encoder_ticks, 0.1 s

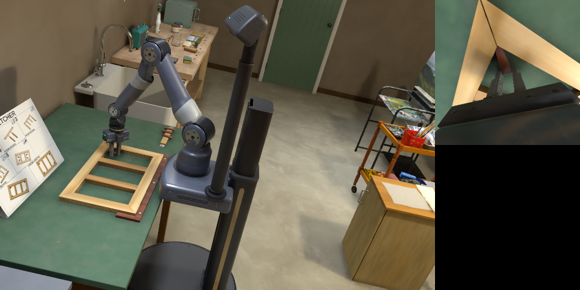R joints 17 47 102 1 32 28, 433 -110 19, -1 2 -100, -72 -70 0, 22. Torso joints 538. Base. Camera -11 1493 1002, -1 -89 -46, -98 -9 20
2240,2578,3211,2064,2416,2362,22,538,0,0,2048

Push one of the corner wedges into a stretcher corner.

2247,2584,3192,2063,2428,2356,0,538,0,0,2048
